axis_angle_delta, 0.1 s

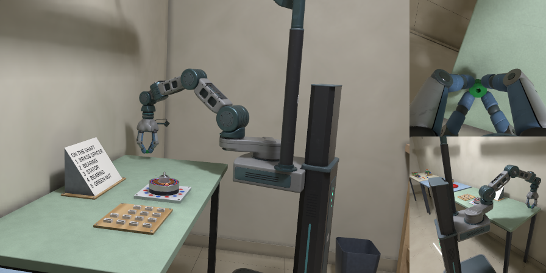R 693 15 50, 0 1 -100, 11 99 1, 23, tips 0 -20 157, 21 0 157, 0 22 158, -21 0 157. Base. Camera -429 1643 456, 43 -89 -16, -89 -45 5

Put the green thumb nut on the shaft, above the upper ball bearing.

position: -1.1 1.2 4.3; rotation: 0.00 0.00 1.00 5.5; gripper: 0.8; thumb: 0.0 1.7 -0.8; index: -2.4 0.0 -1.4; middle: 0.0 -2.7 -1.5; ring: 2.5 0.0 -1.4
base: 0.0 0.0 0.0
